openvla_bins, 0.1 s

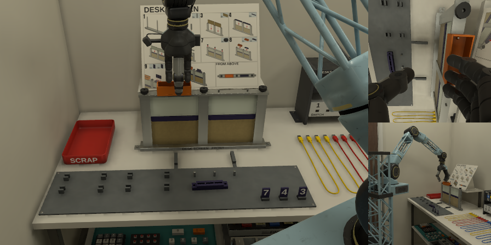R -18 -128 1133, 0 83 56, -3 -56 83, 54, tips 0 -40 176, 30 38 179, 0 37 178, -30 38 178. Base. Camera 761, -1 -86 -52

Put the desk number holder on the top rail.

134 145 120 128 127 126 92 128 128 128 128 128 128 128 128 128 128 128 128 128 128 128
